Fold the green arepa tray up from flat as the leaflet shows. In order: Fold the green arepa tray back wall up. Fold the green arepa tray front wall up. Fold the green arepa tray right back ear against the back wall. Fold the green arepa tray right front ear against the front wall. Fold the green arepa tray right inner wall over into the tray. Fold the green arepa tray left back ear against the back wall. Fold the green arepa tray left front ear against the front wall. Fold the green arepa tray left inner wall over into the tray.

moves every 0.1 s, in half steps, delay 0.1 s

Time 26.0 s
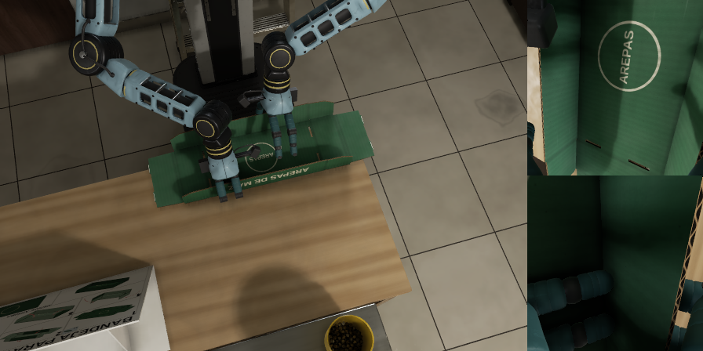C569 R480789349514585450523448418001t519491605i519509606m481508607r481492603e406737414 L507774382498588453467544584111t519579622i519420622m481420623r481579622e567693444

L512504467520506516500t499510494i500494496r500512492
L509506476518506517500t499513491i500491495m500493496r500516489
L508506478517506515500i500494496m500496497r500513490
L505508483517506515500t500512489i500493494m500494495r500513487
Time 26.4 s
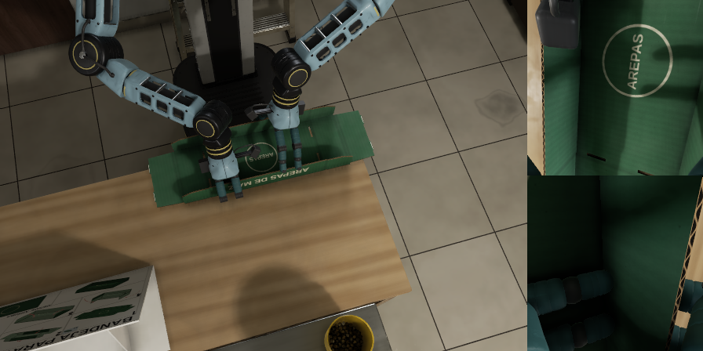C569 R480789349514585450523448418001t519491605i519509606m481508607r481492603e406737414 L508776377489593464466530589111t518591616i519412617m481411617r481593614e568695444

L501508485517506513500t500509491i500495496m500495496r500508491
R499514504489496498500 L500510490520506510500t500501499
L498512492522508510500t500497504r500502498
R501514504489498498500 L497514496524508509500t500496504r500501499
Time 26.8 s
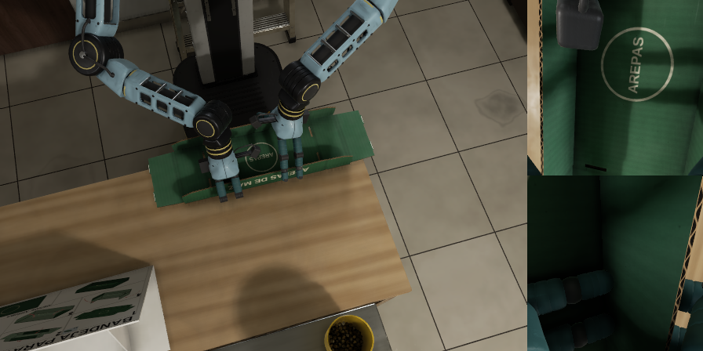C569 R480789349514585450523448418001t519491605i519509606m481508607r481492603e406737414 L509777375482595475467518593111t518598610i519406613m481406613r481600607e566698443

R500514502489500498500 L498514500524508509500r500500499
L499512506522508508500r500499501
R500514502489502498500 L500508508516506507500r500498502
L499504506509504504500r500497502
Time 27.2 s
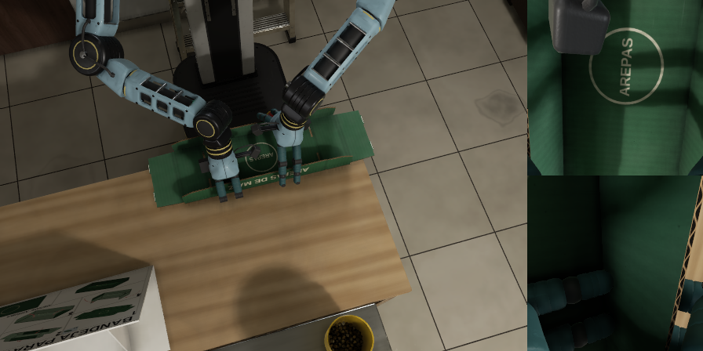C569 R480789349514585450523448418001t519491605i519509606m481508607r481492603e406737414 L508779376476597490471503596111t518594613i519406613m481406613r481599608e563702441

Lr500496503
Lr500498501
hold
Lr500504496
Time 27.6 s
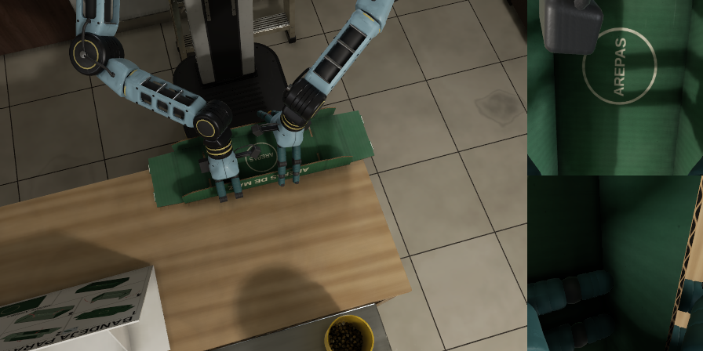C569 R480789349514585450523448418001t519491605i519509606m481508607r481492603e407737414 L508779377475597493471500596111t518594613i519406613m481406613r481591615e562703441

hold
Lr500505495
hold
Rt500501498i500495495m500495495r500504497 L502502500r500505495
R500512502t500501500i500500499m500500499r500501500
R500510502t500498500i500502500m500502500r500498500
R500506502t500496500i500503500m500503500r500496500 Lr500504496
